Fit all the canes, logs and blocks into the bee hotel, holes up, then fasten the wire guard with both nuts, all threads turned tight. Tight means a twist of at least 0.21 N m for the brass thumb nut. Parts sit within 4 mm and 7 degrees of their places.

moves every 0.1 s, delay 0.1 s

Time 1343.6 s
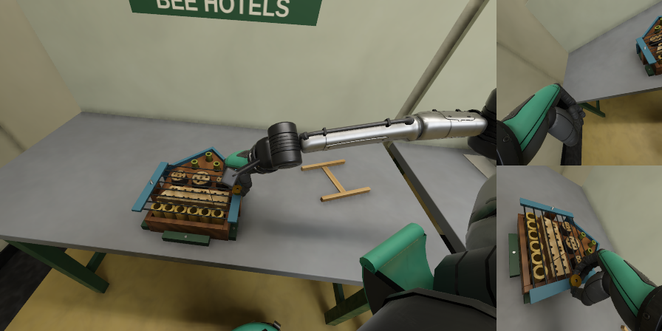C544 R497598334501600499442501582018t514528624i524562625m506560625r490543556l478542551e595530313 L383557272500600500532500405000t522456580i517452625m506457574r490459566l478461560e388529166 E472539

R499500499500561500500 Le499502500
R499500499500562499500e437499528
R498500499500562499500t503513497i499493498m500495498
R498500499500561499500t501502500i500499500m500499500e443494514
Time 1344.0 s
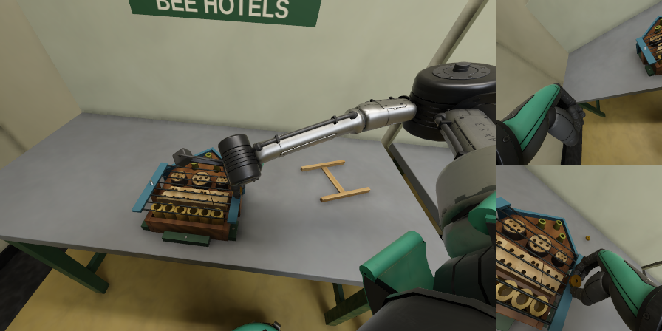C544 R497598334500600499522501598018t514527624i524561625m506559625r490543556l478542551e573529325 L382557272500600500532500405000t522456580i517452625m506457574r490459566l478461560e388530167 E472539

R498500499500552499500t501500500i500501500m500501500e453483508
R498499500500531499500t502499500i500502500m500501500
Rt502498500i500502500m500501500
R500500500500502500500t501498500i500503500m500501499
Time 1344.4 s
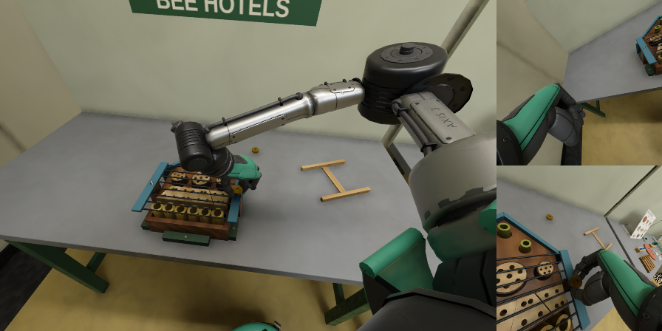C544 R497598334500600500579500562022t513526625i524563625m506563626r490543556l478542551e556526329 L383557272500600500532500405000t522456580i517452625m506457574r490459566l478461560e388530167 E472539

Rt501495500i500507500m500507499r500499502l500499502
Rt501497500m500509499r500497504l500499503
Rt501499500m500507500r500498506l501498506
R499499500500498500500i499501500m500502500r500500504l501499504
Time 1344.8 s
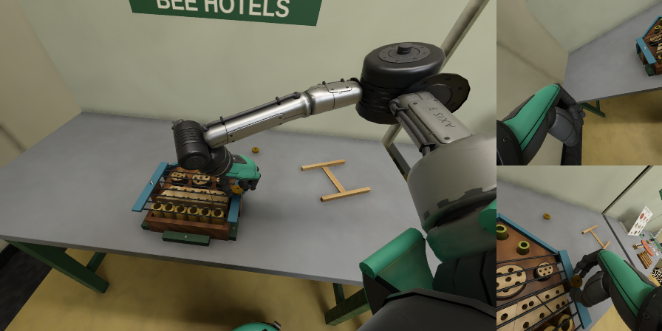C544 R497598334500600500580500560032t514522625i524569625m506569625r490542558l478541553e556526329 L383557272500600500532500405000t522456580i517452625m506457574r490459566l478461560e388530167 E472539

R500499500500483500500t501500500i499502500r500500503l500500503e507493498
R500500500500463500500r500500502l500500502
R501500500501450500500i500501500r500500502
R501500500501447500500r500500502e541493489
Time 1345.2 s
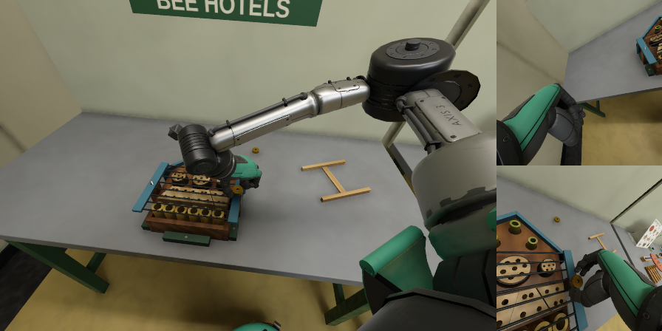C544 R497598334500600499563500578034t515522625i523572625m506571625r490541563l478540557e560524328 L383557272500600500532500405000t522456580i517452625m506457574r490459566l478461560e388530166 E472539

R500499500501447500500r500500502l501500501
R500499500500447500500
R500499499500446500500
R501499499500446500500l500499501
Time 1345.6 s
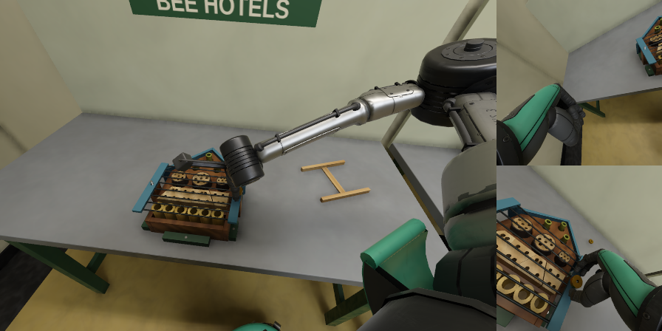C544 R496599334501600500494500600035t515522625i524572625m506571625r490541565l479540559e578523323 L382558272500600500532500405000t522456580i517452625m506457574r490459566l478461560e388530167 E472539

R501499500500448501500
R501500500500450501500
R500499501501463501500
R500499501501482501500
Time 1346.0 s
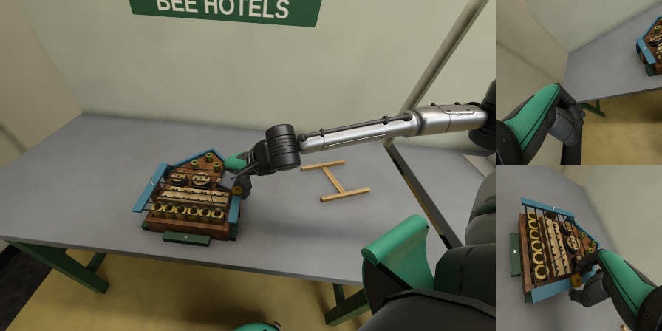C544 R496599334502600500428501570035t515522625i524572625m506571625r490541566l478539560e596527312 L382558272500600500532500405000t522456580i517452625m506457574r490459566l478461560e388530167 E472539

hold
R500500500499500501500
hold
hold
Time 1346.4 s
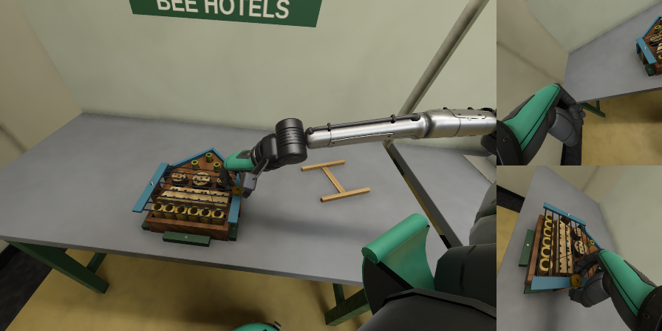C544 R496599334500600501418500557035t515522625i524572625m506571625r490541566l478539560e599528310 L382558272500600500532500405000t522456580i517452625m506457574r490459566l478461560e388530167 E472539

hold
Rt500501500i500499500
hold
R501500499t500503500i500497500m500498500
Rt500505500i500495500m500496500
Rt500505500i500495500m500496500
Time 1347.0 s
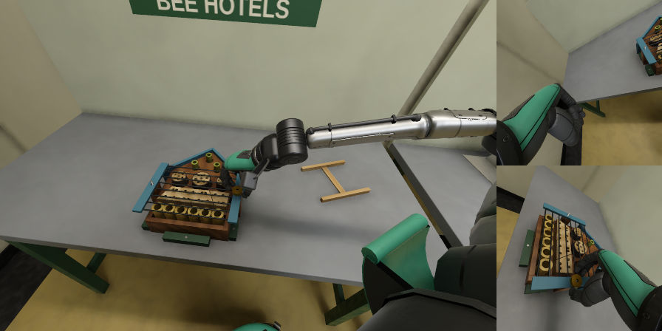C544 R497599334500600500418500557031t515524625i524570625m506570625r490541566l478539560e599528310 L382558272500600500532500405000t522456580i517452625m506457574r490459566l478461560e388530167 E472539

Rt500505500i500495500m500496500
Rt499505500i500495500m500496500
Rt499500500i500499500m501496500
Rm501496500
Rt500503499i500497499m501500500
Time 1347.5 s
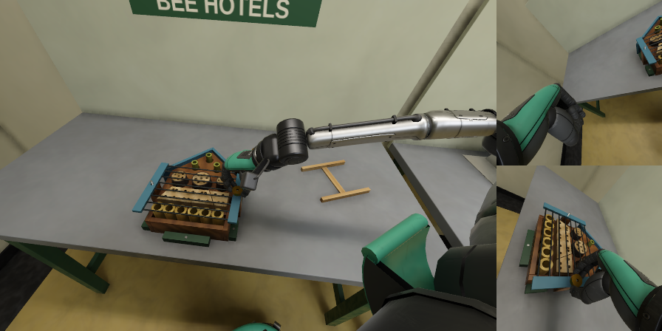C544 R497599334500600500418500557023t515528625i524566626m506565625r490541566l478539560e599529309 L382558272500600500532500405000t522456580i517452625m506457574r490459566l478461560e388530167 E472539

Rt502517496i499491498m499495498r500500499l501500499
Rt503527491i498486496m499490495r500500497l501500497
Rt503527490i498486495m499489495
Rt503527490i498485495m500489495r500500497l501500497
Ri498484495r500500497l501501497
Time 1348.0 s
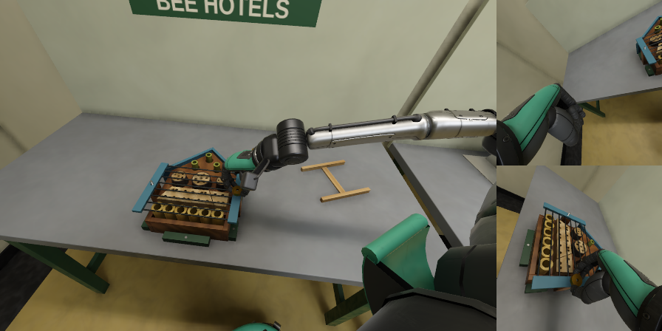C544 R497599334500600500418500557018t515531624i524564626m506563625r490541563l479539557e599529309 L382558272500600500532500405000t522456580i517452625m506457574r490459566l478461560e388530167 E472539

Rt504527490
Rt504528489i497484495m499488495r500500497l500500498
R500499500500501500500t505533486i496482494m499486494l500500498
R500499500500509500500t505535484i496481492m499485493r500501497l500500498
R499499500500519500500l500501498
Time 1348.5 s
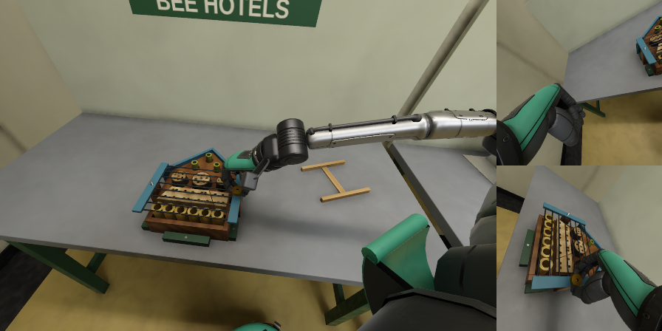C544 R497599334500600500418500558018t515531624i524564626m506563624r490540559l479539554e599529309 L382558272500600500532500405000t522456580i517452625m506457574r490459566l478461560e388530167 E472539

R499499500500524500500r500501498
R499499500500525500500
R499499501500524500500
R500499501500524500500t509535484i497482493r499501499l500501499
